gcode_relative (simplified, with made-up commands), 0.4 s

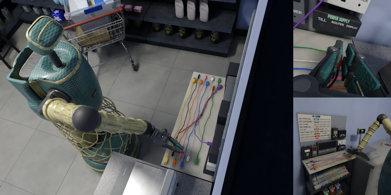R 812 -174 93, 93 -17 -32, -18 -98 1, 10. Base. Camera 1036 -681 1503, -31 46 -83, 92 35 -15

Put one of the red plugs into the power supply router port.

G91 G1 X37.7 Y1.8 Z-2.0 A0.4 B-0.1 C8.2 S0.3
